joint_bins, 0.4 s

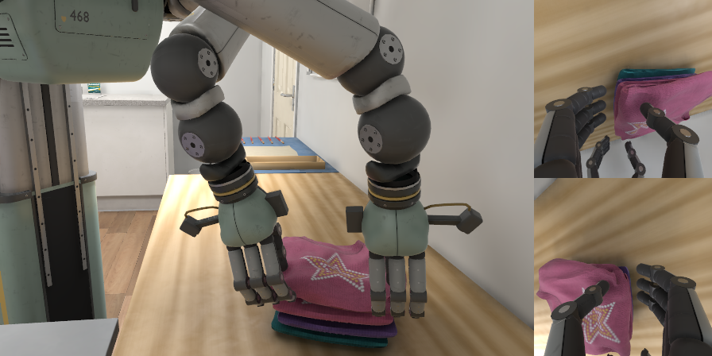R joints 91 3 -127 55 -44 25 -134, 667 -8 107, 5 25 -97, 31 -92 -22, 39, tips 0 -29 145, 23 28 147, 0 27 146, -23 27 147. L joints 91 -21 -123 70 -78 -3 108, 512 -56 104, 25 31 -91, -31 92 23, 49, tips 0 34 145, 23 -32 146, 0 -32 146, -23 -32 146. Torso joints 827. Base. Camera 754 -529 398, -47 84 -27, 87 49 3

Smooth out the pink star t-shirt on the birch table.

138 126 130 138 119 123 135 96 128 125 128 128 130 128 128 130 128 128 131 128 139 143 140 155 127 122 139 118 128 131 128 128 125 128 128 124 128 128 124 128 134 128 128 128
